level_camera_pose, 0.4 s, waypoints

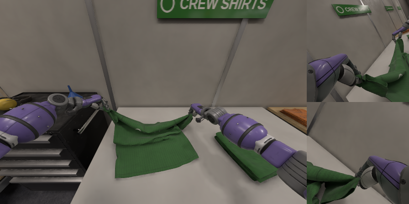R 258 450 556, -8 91 42, -17 -43 89, 0, tips 15 46 122, 22 51 126, 4 43 124, -13 47 122. L -287 364 506, 35 88 33, -51 47 -72, 0, tips 13 -43 124, 23 -50 126, 8 -53 127, -13 -47 121. Base. Head 0 32. Camera 1391, 0 53 85, 100 0 0
R565612389492591542483457589000t500500500i500500500m500500500r500500500 L428591376535588533449547428000t500500500i500500500m500500500r500500500 B500500500 E500500

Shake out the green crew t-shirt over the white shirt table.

R564614389493591542484458589000t505527485i497476489m501493496r500501500 L428592377534588534450547427000t506466481i495521489m497513492
